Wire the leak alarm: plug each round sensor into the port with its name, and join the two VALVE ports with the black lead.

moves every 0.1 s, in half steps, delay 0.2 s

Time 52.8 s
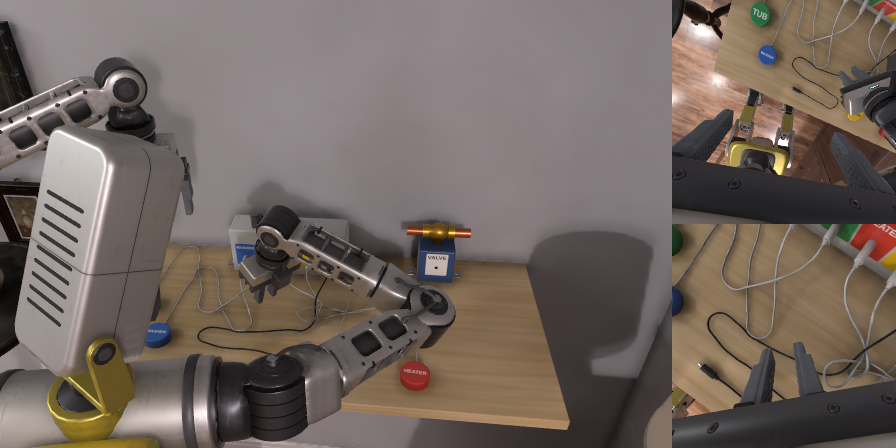C533 R456682458476594524569500573023e532658421 L422618440500600500599500510110e365586402

R429502423500442500500
R434510427498444499500
R442520436498450499500
R460532457499468502500
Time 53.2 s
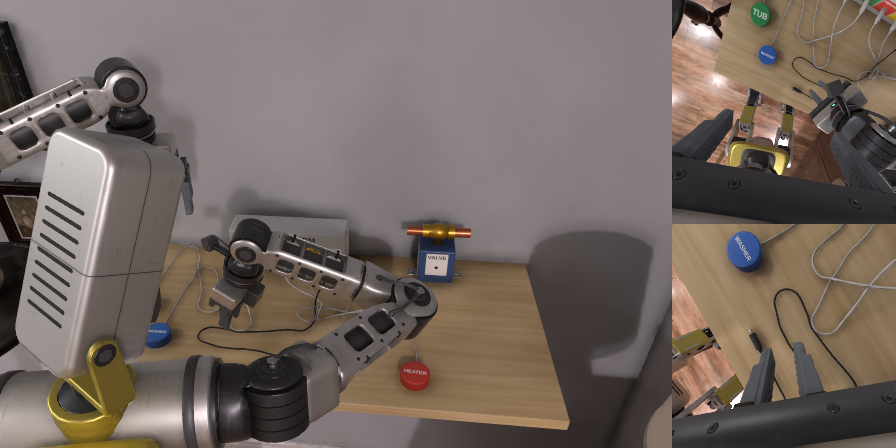C533 R440683441468594511531500595023e524660428 L422618439500600500599500510110e365587402

R480538478499486502500
R494526494
hold
hold
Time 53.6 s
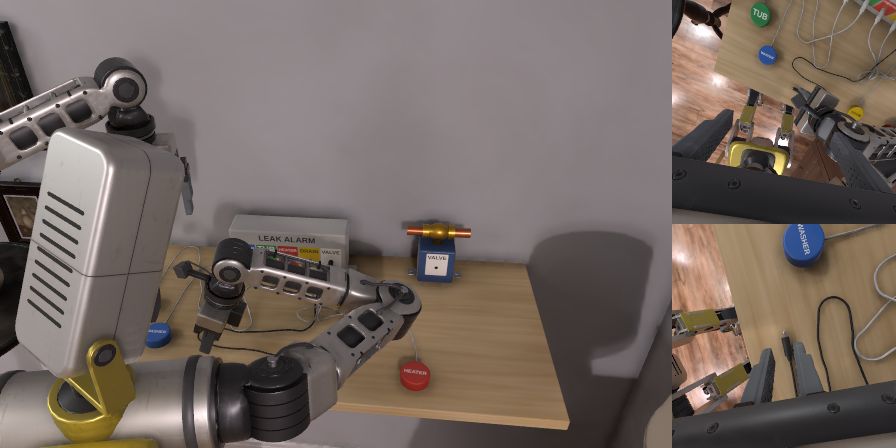C533 R435689435466594505516501599023e521663430 L422618439500600500599500510110e365587402

R502500501
R502504501
R502524501
R502544501
R502550501
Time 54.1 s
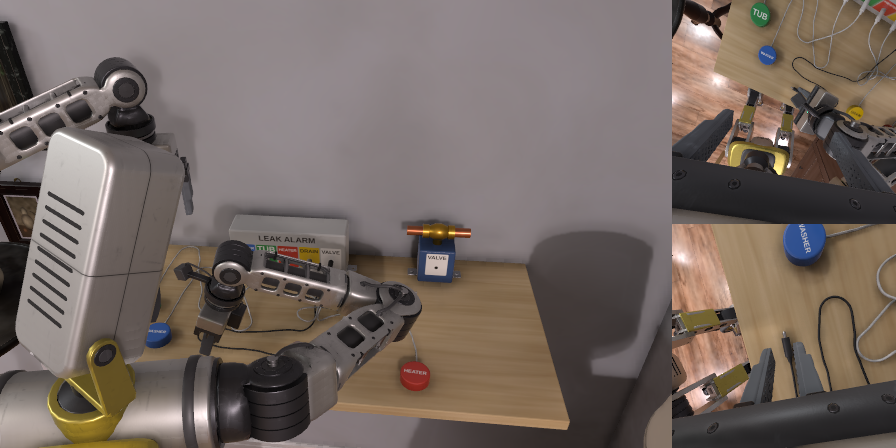C533 R435690435466594505516500599023e521665429 L422618439500600500599500510110e365587402

R500544500
R500532500
R500522500
hold
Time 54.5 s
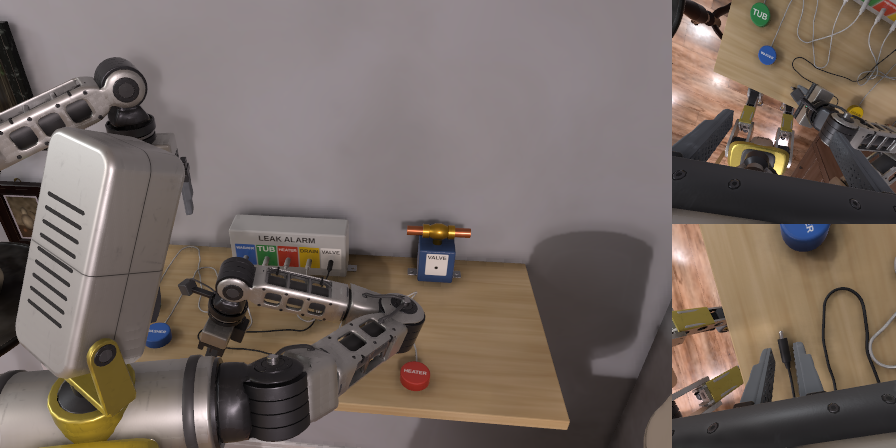C533 R435700435466594505516501599023e523669427 L422618440500600500599500510110e365587402

R500504500
hold
hold
R500504500500500500478
hold
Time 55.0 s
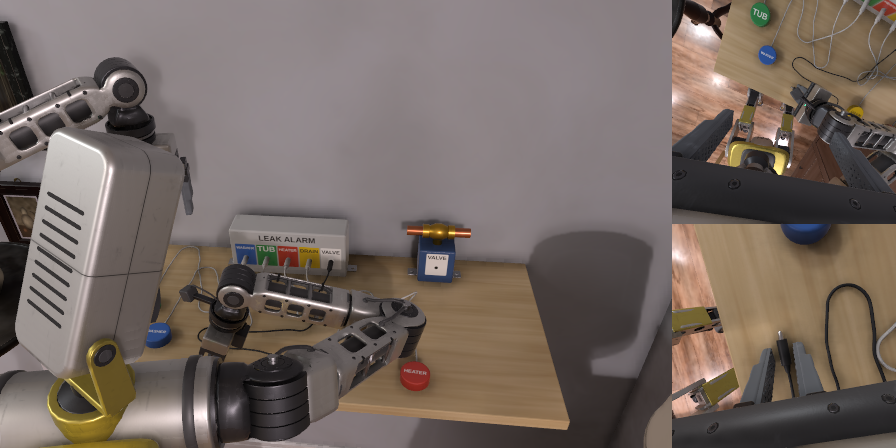C533 R435702435466594505516500599023e523670426 L422618439500600500599500510110e365587402

hold
hold
R505486504
R516452510
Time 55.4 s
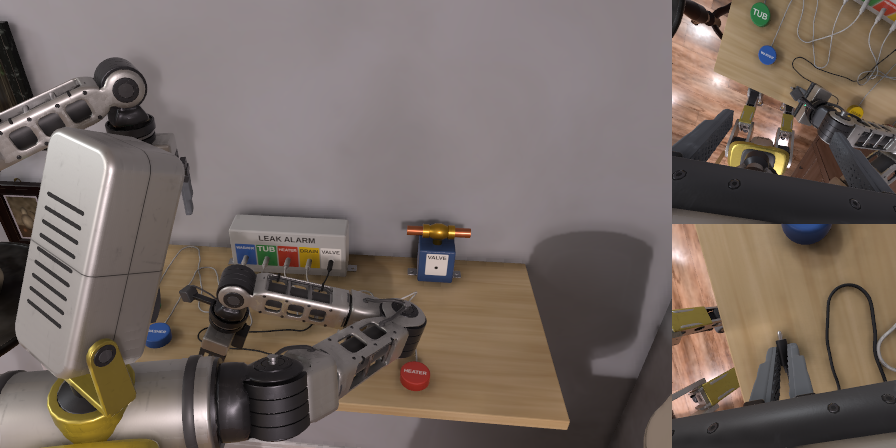C533 R435702435466594505516500599010e523670426 L422618439500600500599500510110e365587402

R531428515500508500500
R548428521500520500500
R565444526500530500500
R579466534500536500500
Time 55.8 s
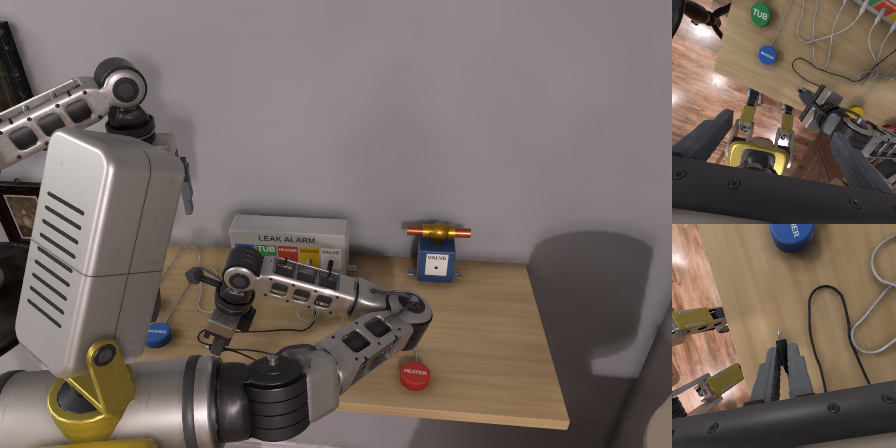C533 R442689438467594508523500597010e527663425 L422618440500600500599500510110e365587402

R587486536500538500500
R590496535500536500500
R590498535500536500500
R590500535499538497500e539472431
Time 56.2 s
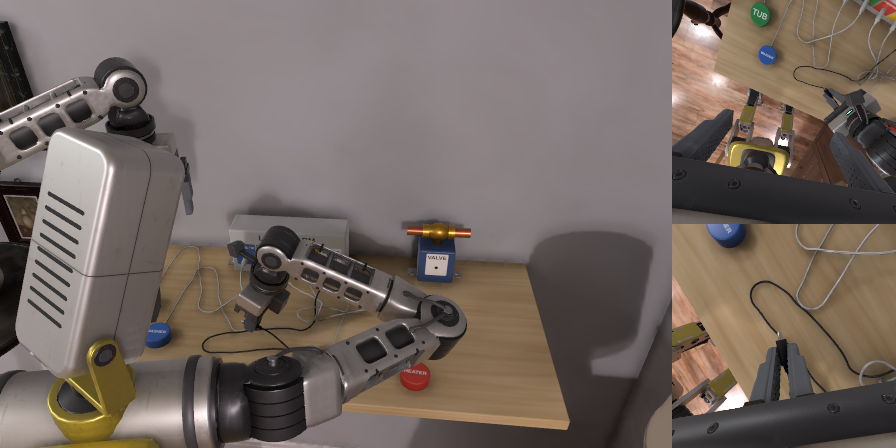C533 R460685445469594517549500587010e540658410 L422618440500600500599500510110e365587402

R589500537501538498500
R591500537500538500500
R591500536500536500500
R590498535501536498500
